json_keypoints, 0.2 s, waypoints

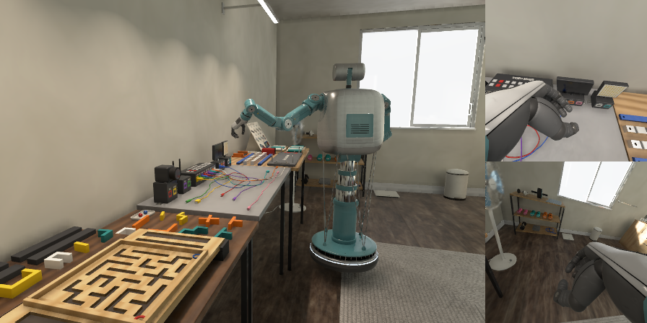R 541 -235 188, 33 27 -90, 64 -76 0, 9, tips 18 30 106, 18 64 108, 6 43 74. L -83 753 255, 62 -24 -75, 6 -93 35, 24, tips 15 -28 124, 21 -66 125, 4 -66 125. Base. Camera -2094 899 436, 98 -8 -18, -8 -100 0
{"right": {"points": [501.8, -267.7, 296.6, 531.8, -223.9, 188.0, 550.5, -246.1, 188.1], "thumb": [17.6, 29.9, 106.1], "index": [17.5, 64.3, 108.1], "middle": [6.3, 43.5, 74.3]}, "left": {"points": [-157.1, 782.0, 344.2, -81.3, 732.9, 262.2, -83.9, 773.8, 246.9], "thumb": [15.2, -27.5, 124.5], "index": [21.0, -66.3, 125.1], "middle": [3.8, -66.4, 125.0]}, "base": [0.0, 0.0, 0.000]}

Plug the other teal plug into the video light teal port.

{"right": {"points": [502.5, -267.6, 296.4, 532.2, -223.6, 187.7, 551.3, -246.3, 187.8], "thumb": [17.7, 29.6, 106.2], "index": [17.4, 65.0, 108.2], "middle": [6.2, 43.4, 73.7]}, "left": {"points": [-254.7, 748.3, 362.0, -200.4, 709.8, 259.8, -204.5, 752.3, 250.9], "thumb": [15.2, -27.6, 124.2], "index": [21.0, -67.1, 125.2], "middle": [3.7, -67.0, 125.5]}, "base": [-0.1, 0.0, 0.000]}
